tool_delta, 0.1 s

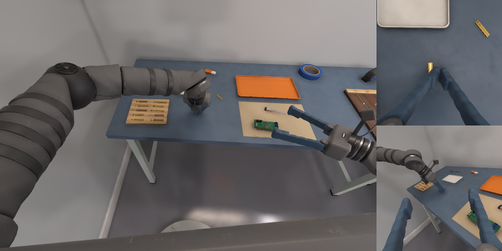R 300 430 326, -75 18 63, 65 14 74, 124. L 44 602 519, 8 93 35, 97 0 -23, 0. Camera 617, 0 81 59, 100 0 0

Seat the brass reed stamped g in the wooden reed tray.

R500500500 L502505489502500495500
